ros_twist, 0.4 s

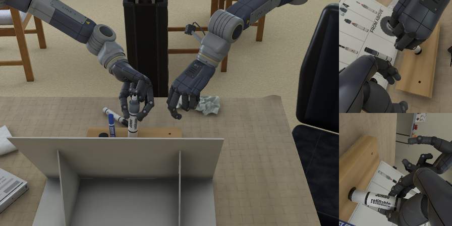R 546 -1 993, 85 -8 -52, 10 99 1, 17, tips 13 29 124, 23 62 126, 6 61 125, -10 43 57, -22 41 51. L 525 131 995, 0 0 -100, -63 78 0, 41, tips 15 -19 124, 24 -74 125, 6 -75 125, -10 -40 66, -22 -40 59. Base. Camera 1465 98 1691, -80 -1 -60, 0 100 -1

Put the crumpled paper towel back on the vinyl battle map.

right_twist: {linear: {x: 0.002, y: 0.013, z: -0.010}, angular: {x: -0.09, y: 0.01, z: 0.00}}
right_gripper: {position: 0.002}
right_thumb: {thumb_x: -0.001, thumb_y: -0.002, thumb_z: 0.000}
right_index: {index_x: 0.001, index_y: 0.003, index_z: 0.002}
right_middle: {middle_x: 0.001, middle_y: 0.004, middle_z: 0.001}
right_ring: {ring_x: 0.000, ring_y: -0.002, ring_z: 0.006}
right_little: {little_x: 0.001, little_y: -0.003, little_z: 0.005}
left_twist: {linear: {x: 0.000, y: 0.001, z: 0.000}, angular: {x: 0.00, y: 0.00, z: 0.00}}
left_gripper: {position: 0.041}
left_thumb: {thumb_x: 0.000, thumb_y: 0.000, thumb_z: 0.000}
left_index: {index_x: 0.000, index_y: 0.000, index_z: 0.000}
left_middle: {middle_x: 0.000, middle_y: 0.000, middle_z: 0.000}
left_ring: {ring_x: 0.000, ring_y: 0.000, ring_z: 0.000}
left_little: {little_x: 0.000, little_y: 0.000, little_z: 0.000}
cmd_vel: {linear: {x: 0.000, y: 0.000}, angular: {z: 0.000}}
